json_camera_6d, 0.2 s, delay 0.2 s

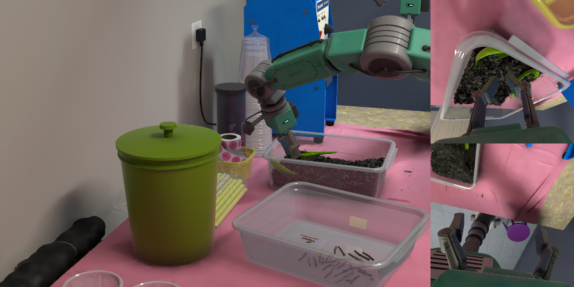R 512 -262 1738, 2 95 33, 32 -32 89, 116. L 195 22 1652, 36 80 48, -40 -34 85, 16. Base. Camera 645, -2 -95 -32
{"right": {"position": [0.512, -0.262, 1.738], "rotation": [-0.946, -0.083, 0.313, 0.323, -0.315, 0.892], "gripper": 0.116}, "left": {"position": [0.195, 0.022, 1.652], "rotation": [-0.842, 0.502, -0.197, -0.399, -0.336, 0.853], "gripper": 0.016}, "base": [0.000, 0.000, 0.000]}

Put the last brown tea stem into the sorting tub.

{"right": {"position": [0.512, -0.262, 1.738], "rotation": [-0.946, -0.084, 0.313, 0.323, -0.316, 0.892], "gripper": 0.116}, "left": {"position": [0.201, 0.039, 1.661], "rotation": [-0.845, 0.480, -0.236, -0.405, -0.287, 0.868], "gripper": 0.016}, "base": [0.000, 0.000, 0.000]}
